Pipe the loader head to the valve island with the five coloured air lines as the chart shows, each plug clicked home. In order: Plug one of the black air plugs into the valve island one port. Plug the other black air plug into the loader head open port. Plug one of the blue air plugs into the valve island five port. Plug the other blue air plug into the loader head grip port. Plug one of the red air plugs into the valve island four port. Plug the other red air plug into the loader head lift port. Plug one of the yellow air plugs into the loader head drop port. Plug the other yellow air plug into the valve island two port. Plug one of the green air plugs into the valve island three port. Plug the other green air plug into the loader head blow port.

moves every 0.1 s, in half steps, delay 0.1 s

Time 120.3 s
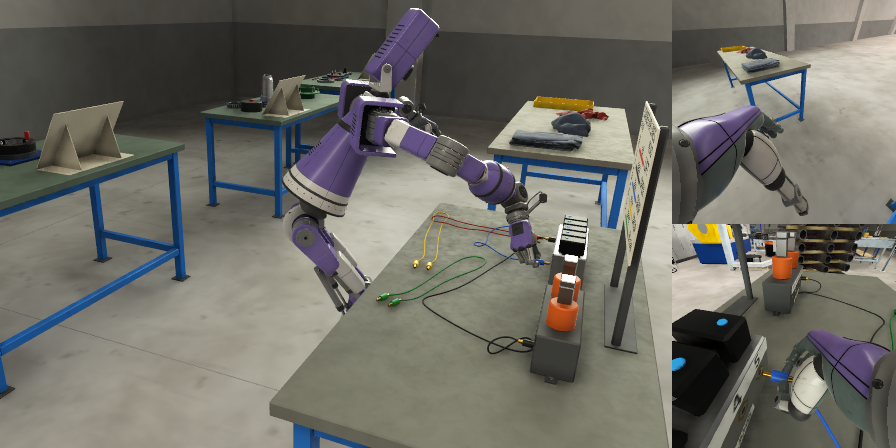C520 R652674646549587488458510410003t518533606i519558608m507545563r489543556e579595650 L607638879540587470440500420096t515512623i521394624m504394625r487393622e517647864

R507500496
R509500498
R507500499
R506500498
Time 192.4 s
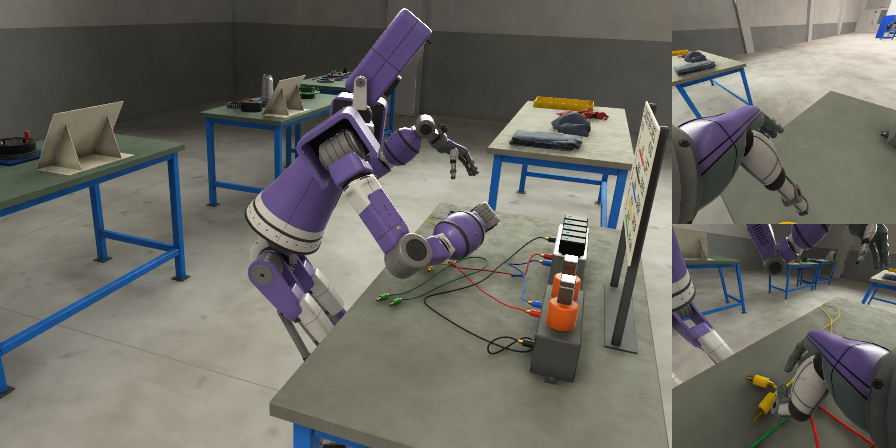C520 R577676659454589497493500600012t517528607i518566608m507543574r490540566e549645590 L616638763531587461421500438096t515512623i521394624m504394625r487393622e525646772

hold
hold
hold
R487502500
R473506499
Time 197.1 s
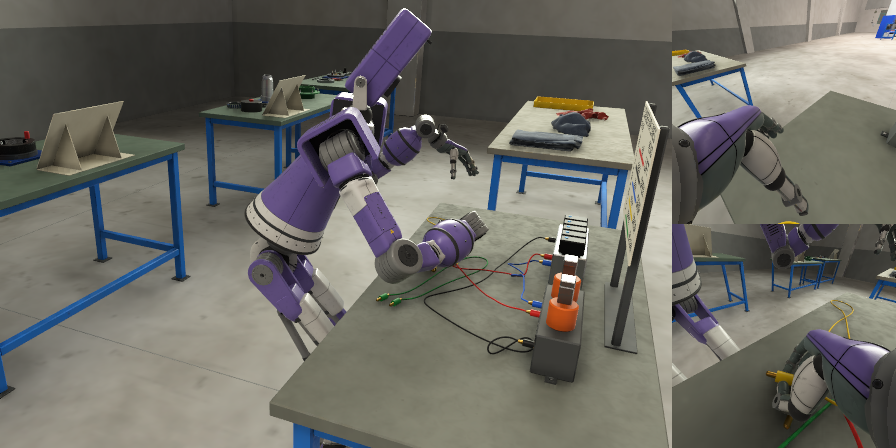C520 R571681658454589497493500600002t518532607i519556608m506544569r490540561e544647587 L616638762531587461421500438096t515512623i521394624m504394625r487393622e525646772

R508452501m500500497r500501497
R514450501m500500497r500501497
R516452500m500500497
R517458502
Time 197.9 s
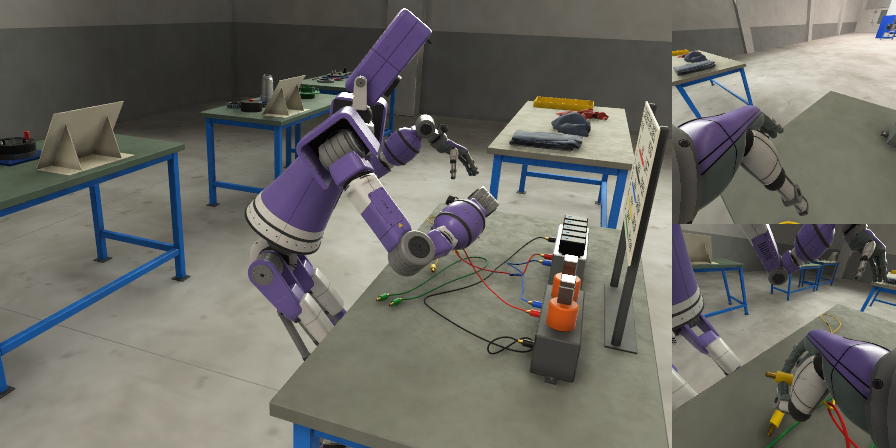C520 R576664659454589497493500600003t518532607i520557609m506545563r490542556e552642588 L616638762531587461421500438096t515512623i521394624m504394625r487393622e525646772

hold
hold
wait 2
R501500494500502500500
R504500476500510500500
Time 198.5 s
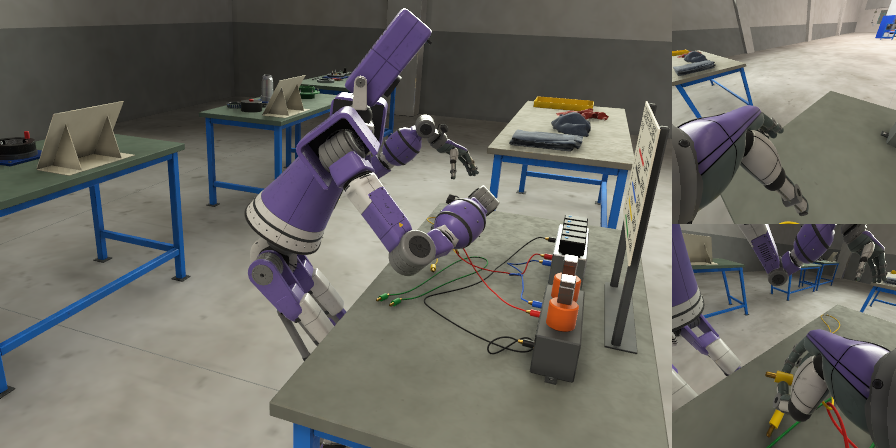C520 R576664659454589497494500600003t518532607i520557609m506545563r490542556e551642588 L616638763531587461421500438096t515512623i521394624m504394625r487393622e525646772

R508502460499520498500
R511502451499530498500
R513502450500536500500
R516500450500538500500
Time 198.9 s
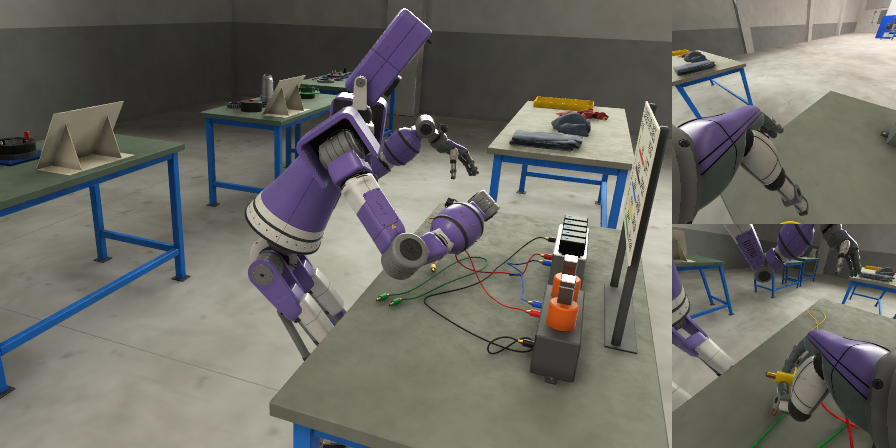C520 R578664649455589506514501599003t518532607i520557609m506545563r490542556e544642579 L616638762531587461421500439096t515512623i521394624m504394625r487393622e525646772

R516500450499538498500
R516498450499538498500
R516498447499538498500
R516498450497538500500
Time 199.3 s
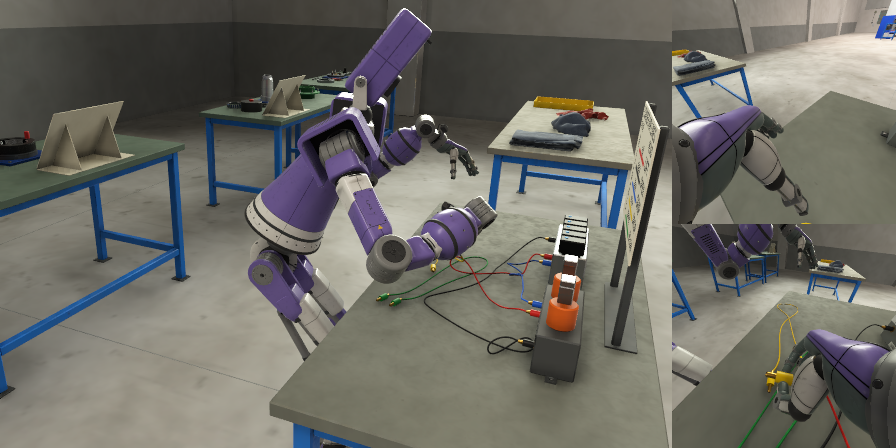C520 R582664639459589518542501591003t518532607i520557609m506545563r490542556e534639569 L616638762531587461421500439096t515512623i521394624m504394625r487393622e525646772

R516498450497538500500
R514498452500538500500
R514498452500538500500
R514498452497538500500
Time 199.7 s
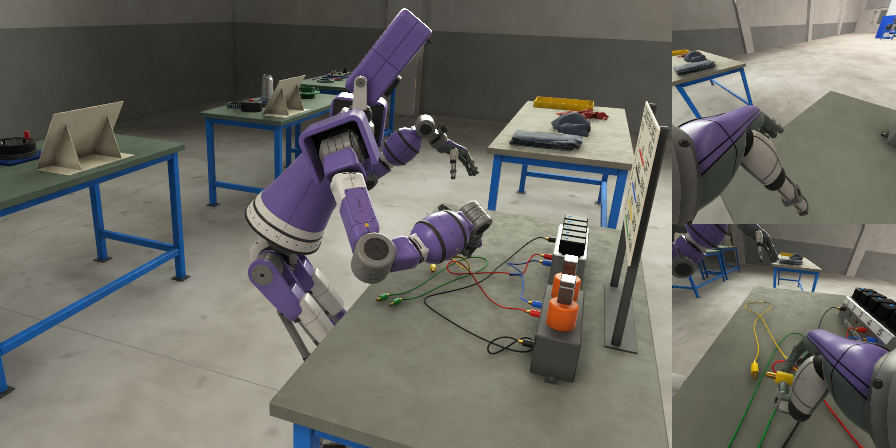C520 R586664629465590528566502575003t518532607i520557609m506545563r490542556e524635562 L616638762531587461421500439096t515512623i521394624m504394625r487393622e525646772

R514498452497538500500
R512498456499538498500
R511498454499540498500
R511498454498538501500
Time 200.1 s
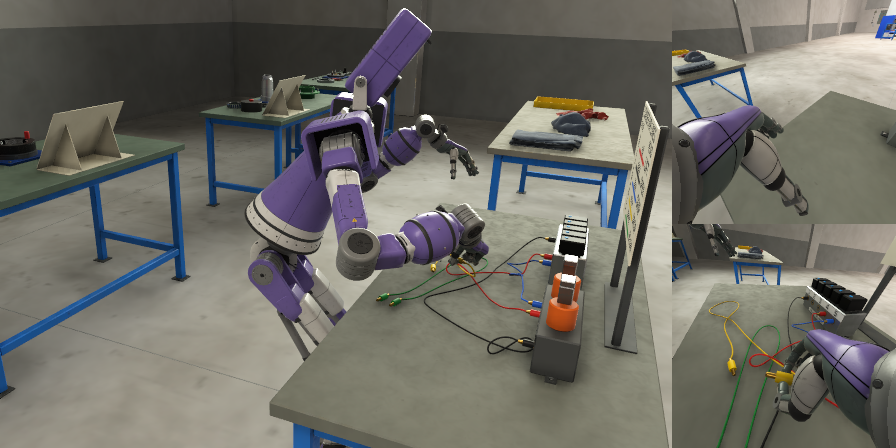C520 R589663619475590535585503553003t518532607i520557609m506545563r490542556e515630557 L616638762531587461421500439096t515512623i521394624m504394625r487393622e525646772

R511498454498538501500
R510498455498538501500
R508498457498538501500
R508498457498538501500
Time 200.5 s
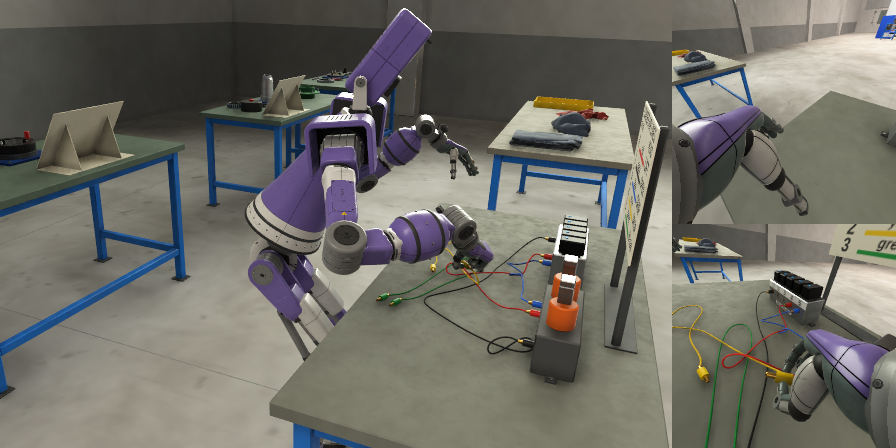C520 R592663609485590540597504526003t518532607i520557609m506545563r490542556e507625553 L616638762531587461421500439096t515512623i521394624m504394625r487393622e525646772

R508498460497538500500
R508500460497538500500
R508500460498538501500
R508500460498538501500
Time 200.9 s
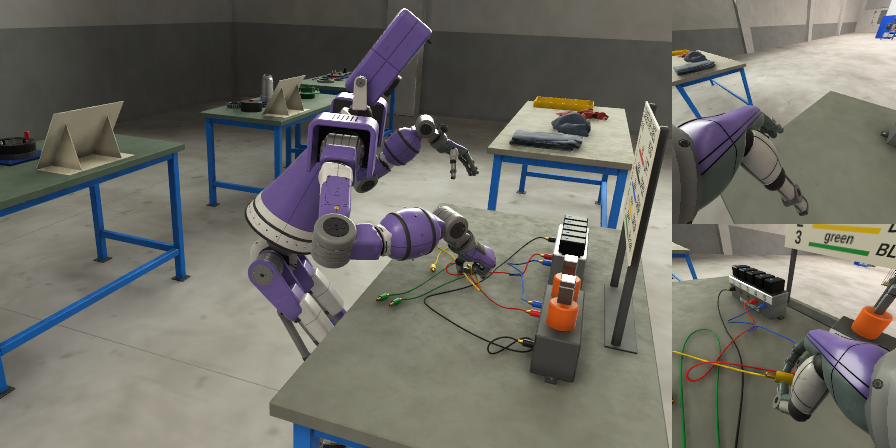C520 R594662600497591542600505497003t518532607i520557609m506545563r490542556e502621552 L616638762531587461421500439096t515512623i521394624m504394625r487393622e525646772

R507500458498540501500
R505500459498540501500
R506502461498538501500i501488494r500501500
R506502461498538501500t501511494i502486492
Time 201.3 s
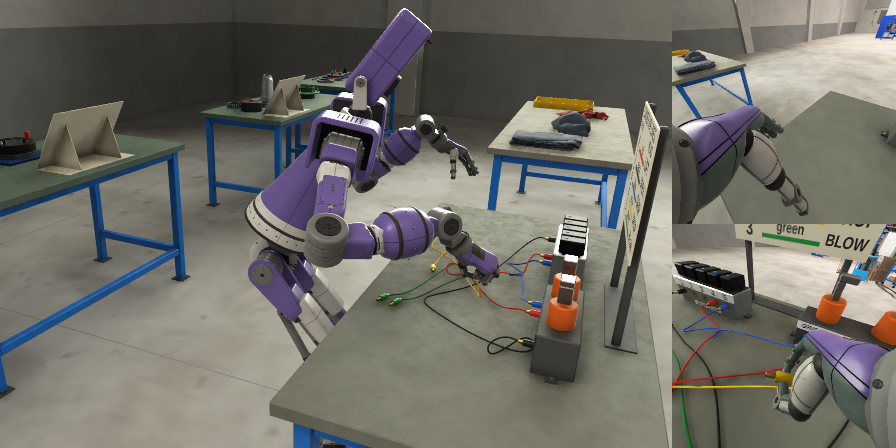C520 R596662591508591540595506469003t518532607i519557609m506545563r490543556e499622552 L616638762531587461421500438096t515512623i521394624m504394625r487393622e525646772

R505502462498540501500t501509495i502488493
R503502463498540501500t500508495i502489494
R503502463500538503500t500510494i501487492
R505502465500538503500t501511493i499486491
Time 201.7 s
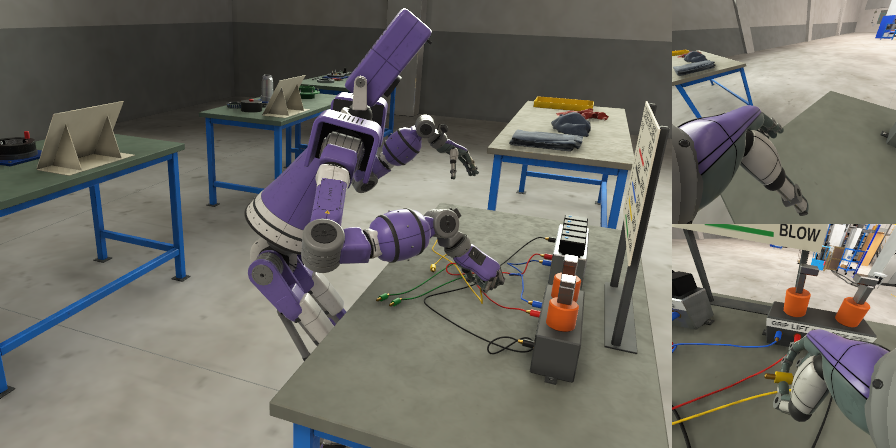C520 R598663583518591536581507442003t517533607i519557609m506545563r490543556e497627555 L616638762531587461421500438096t515512623i521394624m504394625r487393622e525646772

R505504465498538501500t501510494i502486492
R505504465498538501500t501508496i502488493
R505504465498538501500t501507496
R503506466500538503500
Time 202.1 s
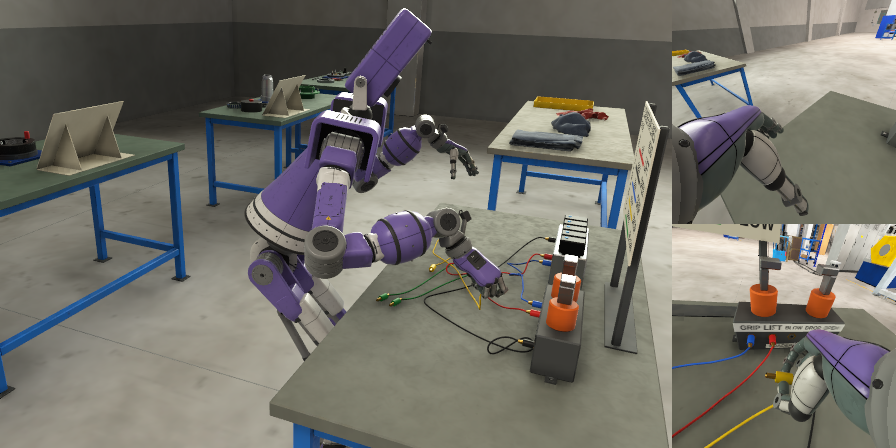C520 R599664575527592530562507422003t517533607i520557609m506545563r490543556e499632558 L616638762531587461421500438096t515512623i521394624m504394625r487393622e525646772

R503506466501540502500
R505506465500540503500
R504508468500538503500
R504508468498538501500
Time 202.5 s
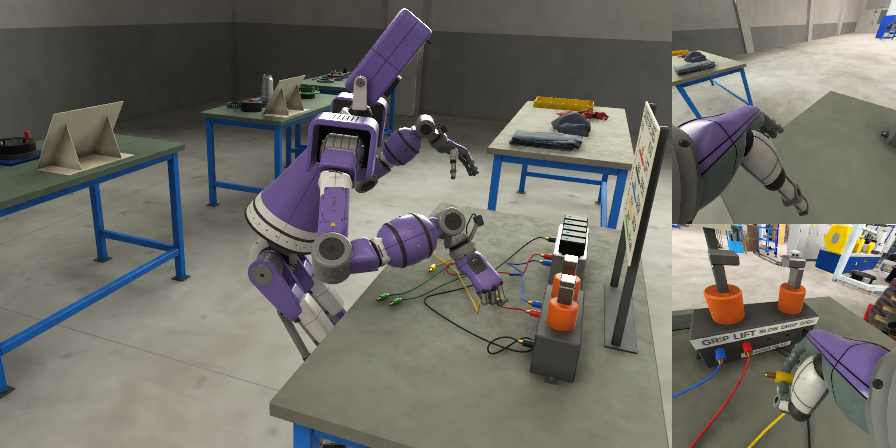C520 R600665567533592522536509407003t518533607i520557609m506545563r490543556e504637561 L616638762531587461421500438096t515512623i521394624m504394625r487393622e525646772

R506508466498538501500
R507508468501538502500e533514511
R507510468501540502500
R507510468498540501500
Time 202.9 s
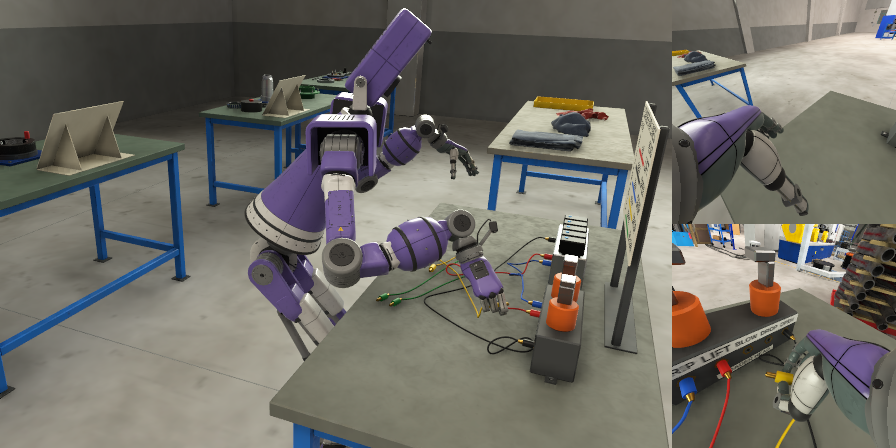C520 R602667560537592512508509401003t518533607i520557609m506545563r490543556e511640564 L616638762531587461421500438096t515512623i521394624m504394625r487393622e525646772

R508510470501538502500
R513512468501538502500t500507496
R514514470501538502500
R517514473500536500500
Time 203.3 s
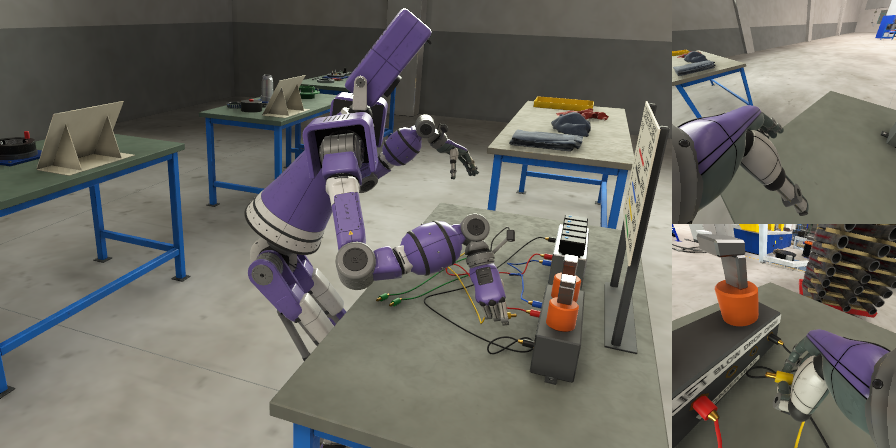C520 R604670553538593502479511403003t518533607i520557609m506545563r490543556e520644569 L616638762531587461421500438096t515512623i521394624m504394625r487393622e525646772

R516514476498530501500
R516512479498526501500
R517510483500522500500
R517510486500516500500
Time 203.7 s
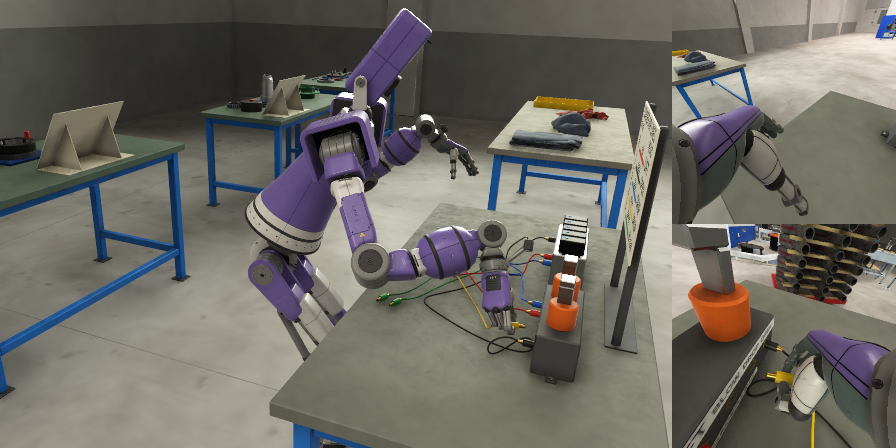C520 R608672548537593494460510409003t518533607i520557609m506545563r490543556e528645573 L616638762531587461421500438096t515512623i521394624m504394625r487393622e525646772

R514508488500512500500
R509504495
R503500500500502500500
R500500500
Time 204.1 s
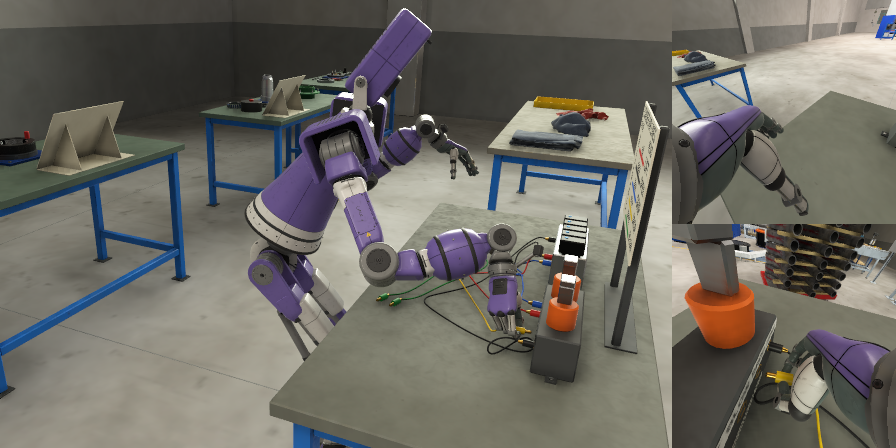C520 R610673546536593492455510412003t518533607i520557609m506545563r490543556e531645574 L616638762531587461421500438096t515512623i521394624m504394625r487393622e525646772

hold
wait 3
R504500499499506498500
R506500498499510498500
R509500498
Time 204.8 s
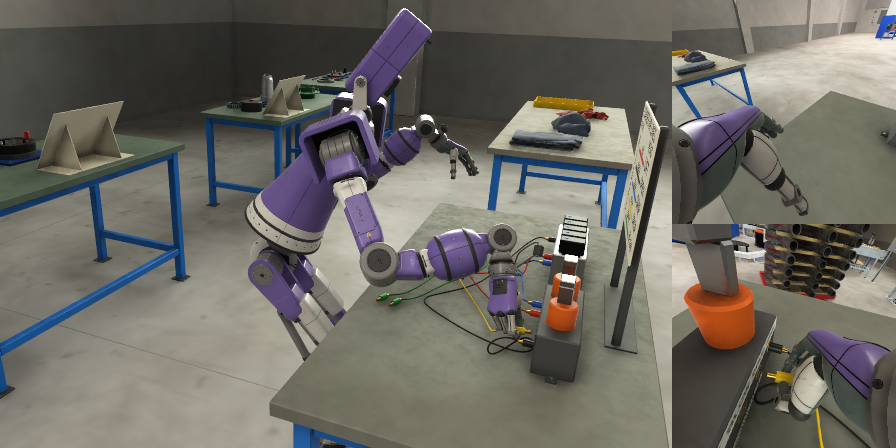C520 R611673546537593491452510413003t518533607i520557609m506545563r490543556e533645575 L616638762531587461421500438096t515512623i521394624m504394625r487393622e525646772

R509500498e507494496
R507500496
R506500495
R507500496
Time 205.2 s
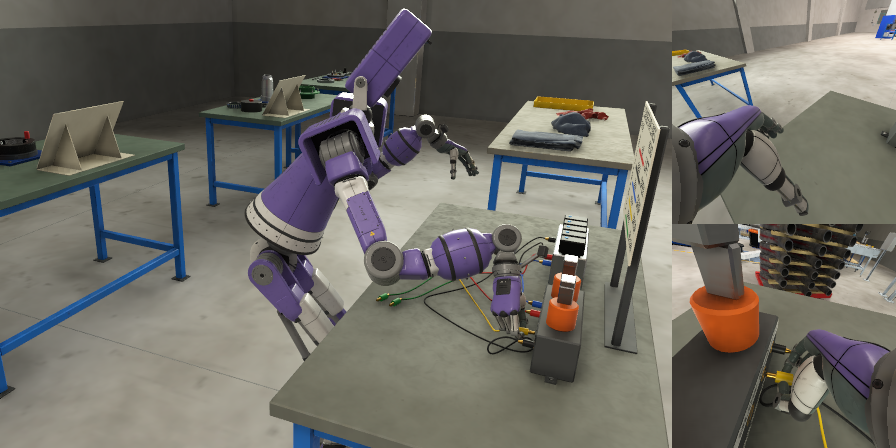C520 R612674545536593490451510414003t518533607i520557609m506545563r490543556e534644575 L616638762531587461421500438096t515512623i521394624m504394625r487393622e525646772

R509500498
R509500498
R507498499
R504498499t501509495i501487493
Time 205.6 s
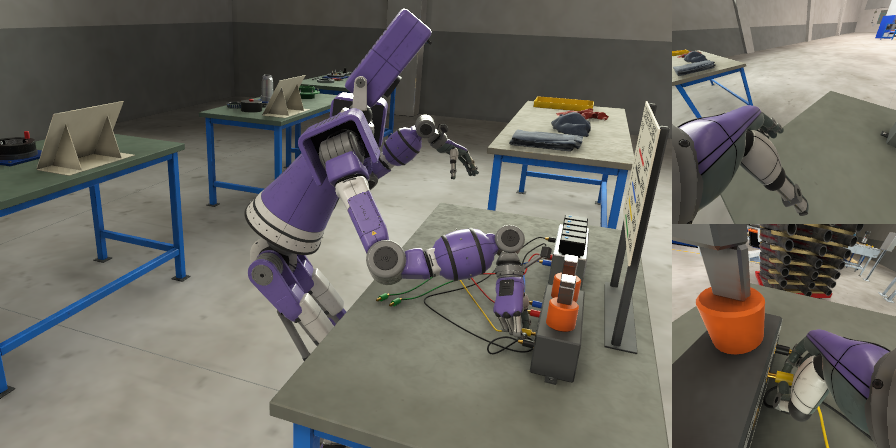C520 R614674545536593490451510414003t517533607i519557609m506545563r490543556e536643575 L616638762531587461421500438096t515512623i521394624m504394625r487393622e525646772

Rt502511494i502485492
Rt502512493i501484490
Rt502514492i501482489
R503500500t502516491i504481487
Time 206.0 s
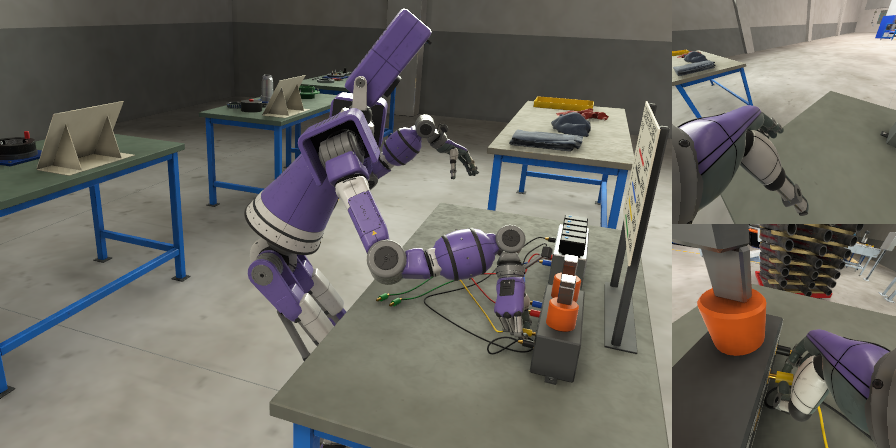C520 R614673545537593490451510414003t517533606i518557609m506545563r490543556e536643575 L616638763531587461421500438096t515512623i521394624m504394625r487393622e525646772

Rt502517490i504479486
hold
hold
R507500499500502500500
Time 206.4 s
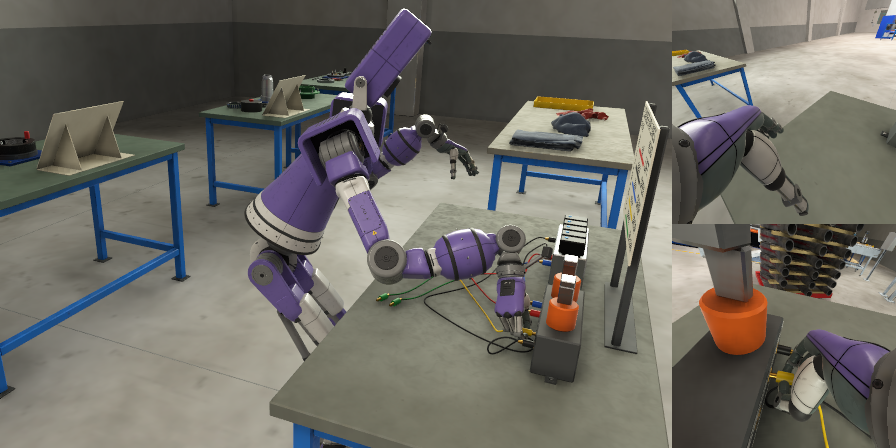C520 R614674545536593490451510414002t517534606i519557609m506545563r490543556e536643575 L616638762531587461421500438096t515512623i521394624m504394625r487393622e525646772

R512500498500506500500
R516498497500506500500
R515498496500506500500
R515496496500508500500
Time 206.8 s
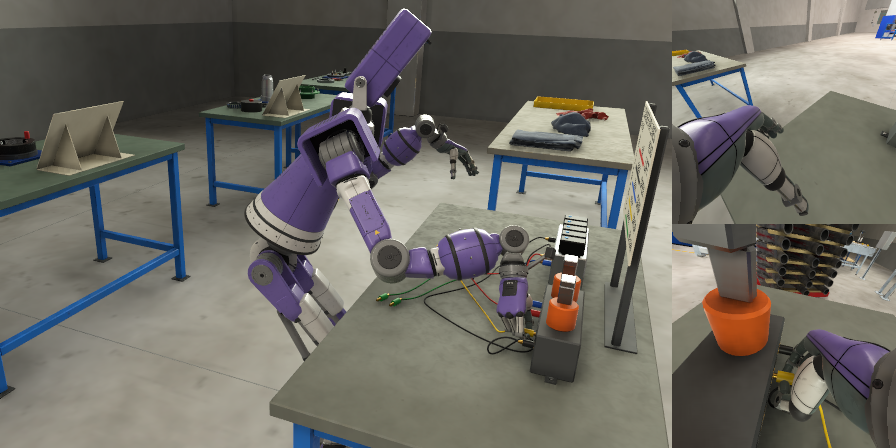C520 R616674544536593489447510416002t516534606i519557609m506545563r490543556e539643576 L616638762531587461421500438096t515512623i521394624m504394625r487393622e525646772

R517496496500508500500
R519498495
R519498495
hold
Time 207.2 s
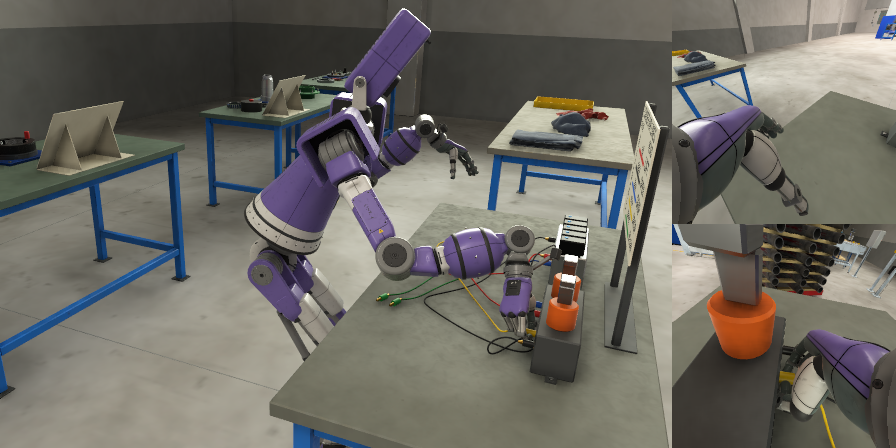C520 R617674544535593488444510418002t515534605i519557609m506545563r490543556e542642578 L616638762531587461421500438096t515512623i521394624m504394625r487393622e525646772

R510496497
R506496498499496498500
R500496500
R498498501500494500500
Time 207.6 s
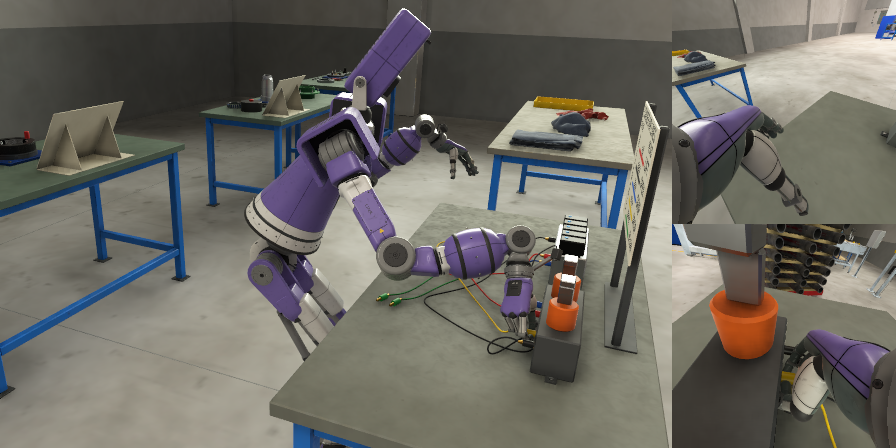C520 R617674544535593488445510417002t515534605i519558610m506545563r490543556e541642577 L616638762531587461421500438096t515512623i521394624m504394625r487393622e525646772

R497498503500494500500
R495498504500494500500
hold
R497498503
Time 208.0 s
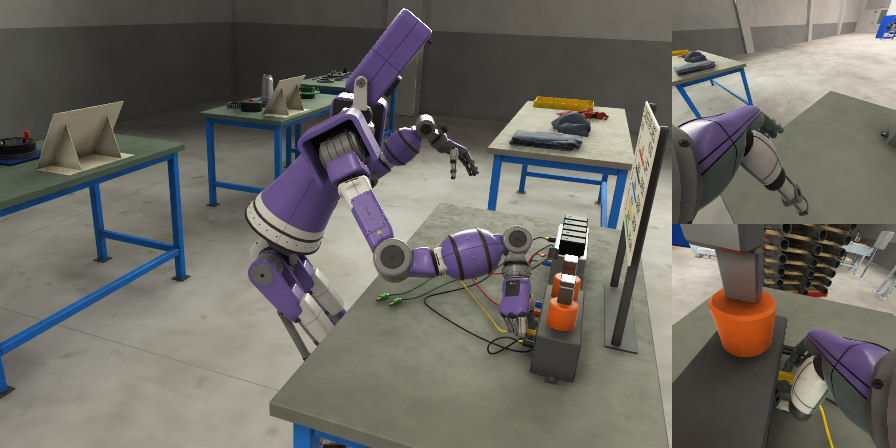C520 R617674544536593489448510415002t517534606i519557610m506545563r490543556e539643576 L616638762531587461421500438096t515512623i521394624m504394625r487393622e525646772

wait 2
Lm500501500
Li498500500m500515500r500508501
Li496500500m500547485r500538496
Li495500500m501554465r502562471
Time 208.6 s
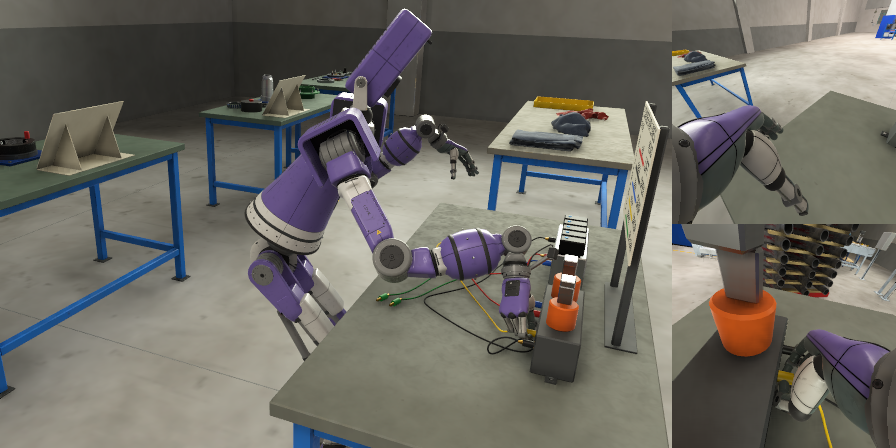C520 R616674544536593489448510415002t518534606i519557610m506545563r490543556e539643576 L616638762531587461421500438092t515512623i519394624m504417623r487409622e525646772

Lm502539454r502551450
Li498500500m502516466r503524456
Lr501504475
Lr500500492
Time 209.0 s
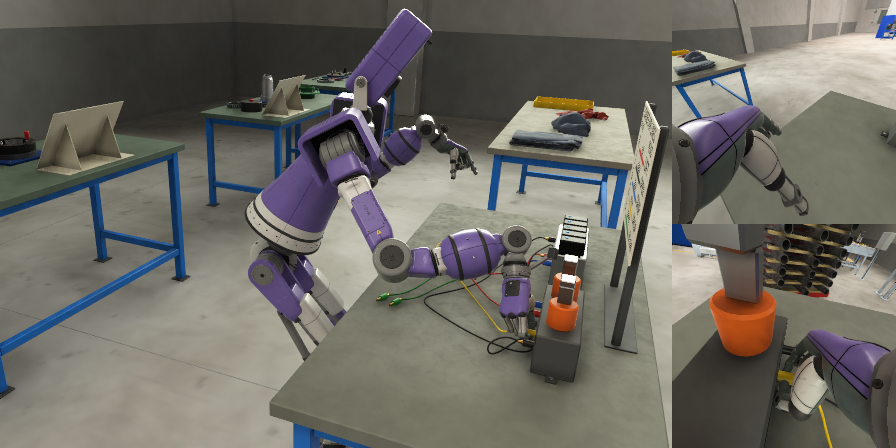C520 R616674544536593489448510415002t518534606i519557610m506545563r490543556e539643576 L616638762531587461421500438072t515512623i515395624m506456576r490460570e525646772

Lr500500496
Rt501509496i502488494 L496504485500504500500t500495501i500505501
R496496501t500499500i500499500 L492514460500508500500t500489502i500511502
R496490501i499500500 L495522434500514500500t500488501i500512501
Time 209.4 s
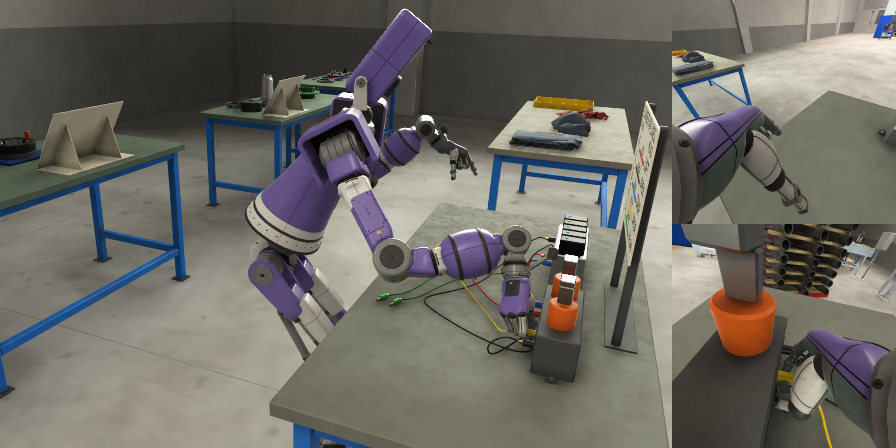C520 R616673544536593489448510415003t518533607i520558611m506545563r490543556e539643576 L615639758529587460419500441063t515507624i515401625m506457575r490460566e524647771

R498482501t500499500i499501499 L502526415500518500500t500489499i500513494
R494470502t500498500i500501499 L510526406500520500500t500490493i500511489
R487458506500496500500t500497499i500501498 L517526402500520500500t500489487i501511483
R468452511499490498500t500495500i499507498m500499504r500498504 L519526401500522500500t501490484i501511488
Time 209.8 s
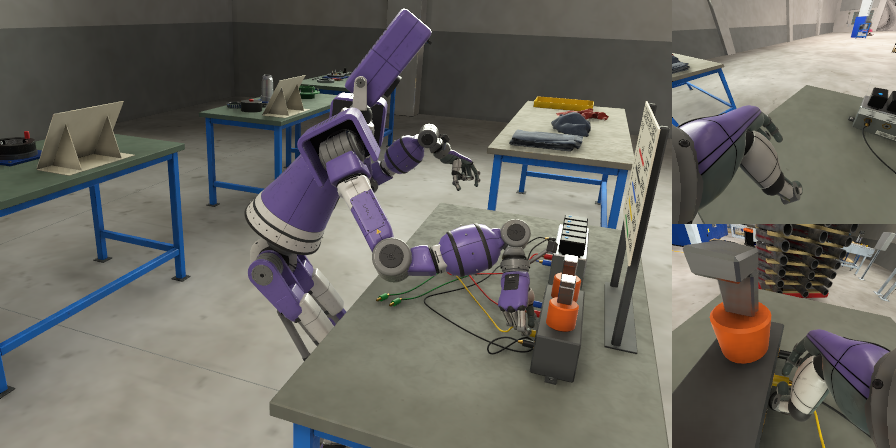C520 R615667545536593489449510414007t518530607i519560610m506545563r490543556e538642575 L617645739523587457412500453038t516491618i516419614m506457575r490460566e528650767

R445450515496482498500t500498500i499506499m500498507r500499505e439496465 L516524401500522500500t501490488i501511494
R428450513496474498500t499500500i499503499m500498507r500499505 L512524399500522500500t501488494i501510499
R423452507496468498500t500501500m500500506r500499505 L508524400500524500500t501490498i501505500
R426460502496466498500t500501500m500501505r500499504 L498524400500524500500t500497500i500504500
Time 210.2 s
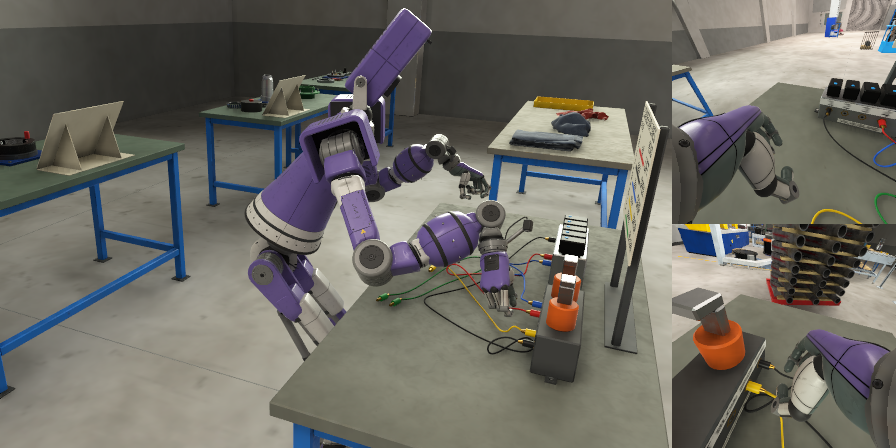C520 R601656547540591493465508407010t517528606i518565608m506542571r490541562e522641567 L620651717515587454405500469018t517477606i517431608m506457575r490460566e535653761

R431466498495464497500r500499503 L488526401500524500500
R434472493496464495500r500499502 L476526403500526500500t500501500i500502500
R437474490496464495500 L463526406500526500500t500497500
R441478489496466495500 L452526412500524500500t500496500
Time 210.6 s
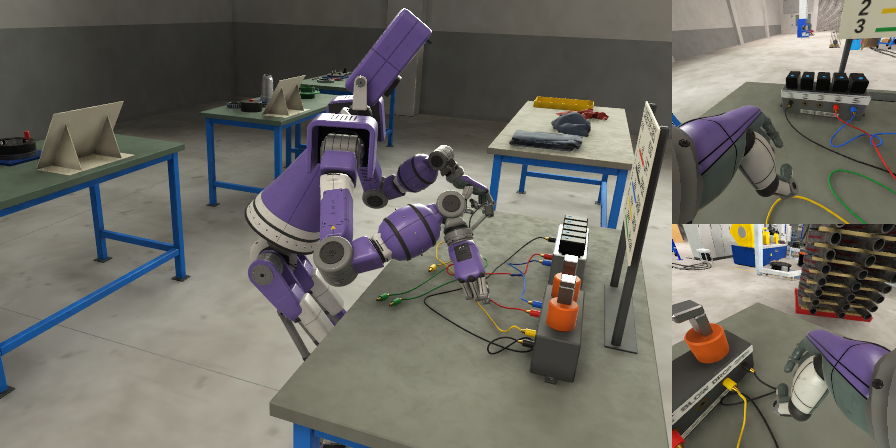C520 R587650546544590501492505400010t518529606i518565608m506543574r490540566e500637562 L615656695506588452401500487016t517476607i517433608m506457575r490460566e538656754

R442480486496466495500 L444528417500524500500t500500499i500502500
R442480483498466494500 L436528426500524500500t500498499i500504499m500500498r500499498
R441478482498466494500 L427530431500524500500t500501500i500501500m500499500r500499500
R439478483496468495500 L422530438500524500500t500497500i500501499m500500499r500500499
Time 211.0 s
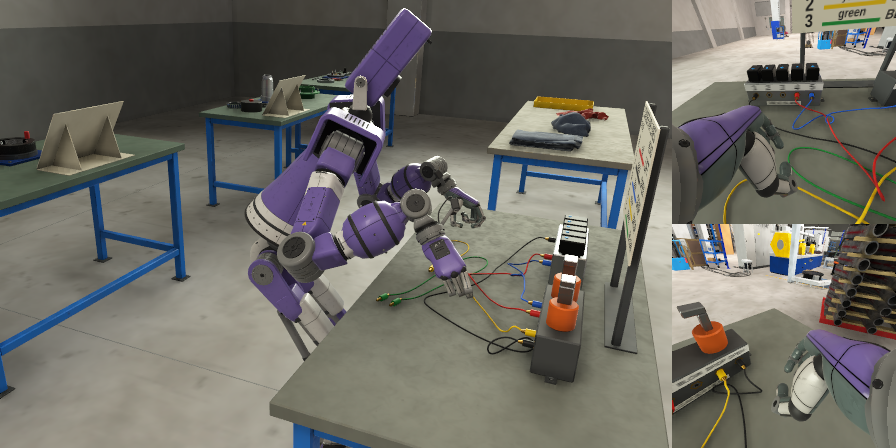C520 R574645543546588511518503402010t518529606i518565608m506543574r490540566e481638568 L601663678498588453400500505013t517474606i518436607m506457573r490459565e532660749

R443480485496472495500 L424528444500522500500t501499500i500498500m500500501r500500501
R447480487499476496500 L425530448500520500500
R453482490499482496500 L433530457500516500500
R458484493500486497500 L444532464501514502500
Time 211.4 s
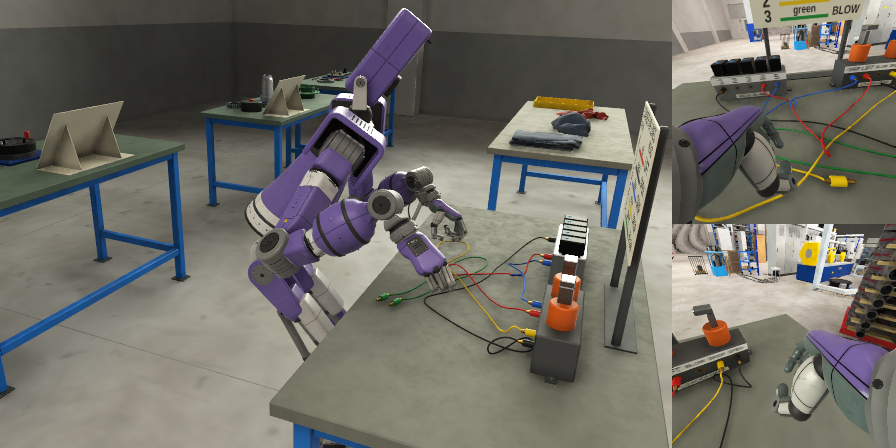C520 R563641541546587518536500407010t518529606i518565608m506543574r490540566e470639575 L585669667491588454402500519012t518472606i518434607m506457574r490459566e523662747

R466486497500490500500 L453530469500512500500
R480490498500494500500 L467528476500510500500
R492496499 L479526481500508500500
L488518486500506500500
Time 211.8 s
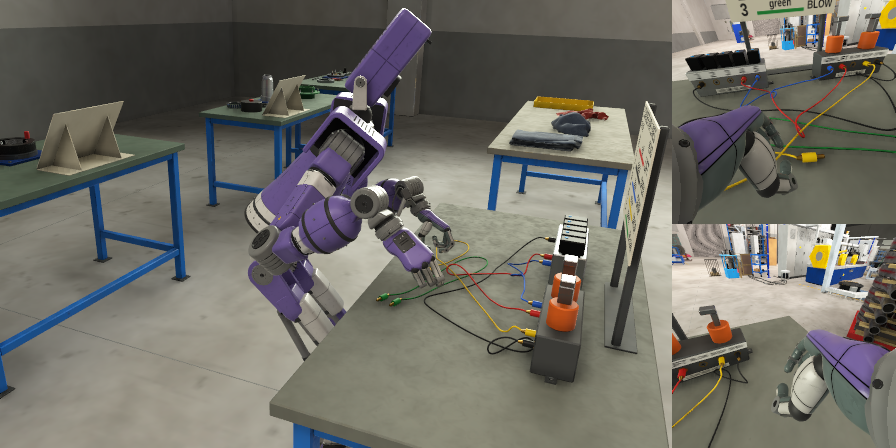C520 R558638540546587520541500409010t518529606i518565608m506543574r490540566e467639577 L577675661488588455404500527012t518473606i518434607m506457574r490459566e518663746

hold
hold
hold
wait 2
L505506491500512500500
